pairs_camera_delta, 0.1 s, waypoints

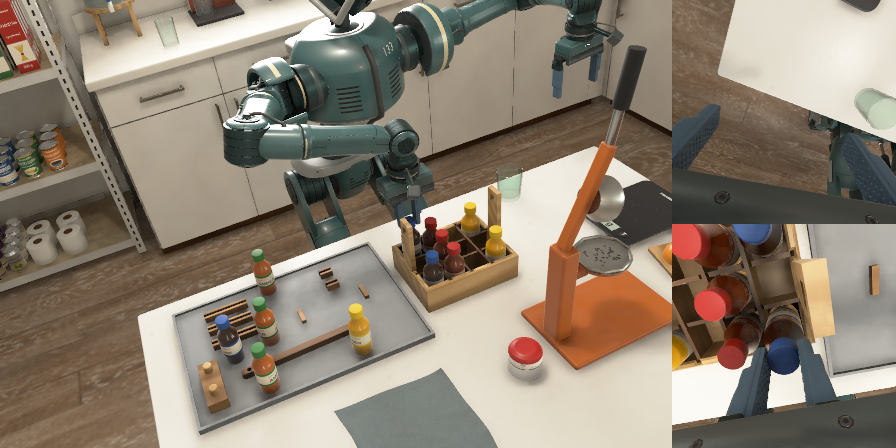R 159 -7 1327, 15 78 61, -92 34 -20, 26. L 584 -341 1482, 15 78 61, -85 41 -32, 110. Base. Camera 1720, -15 -78 -61

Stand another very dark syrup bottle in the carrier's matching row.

R: position x=+3 y=+18 z=+15 rotation rx=-0.2 ry=+0.5 rz=+0.4 grip=-26 | L: position x=+0 y=+0 z=+0 | base forward=+0 left=+0 turn_left=+0.0
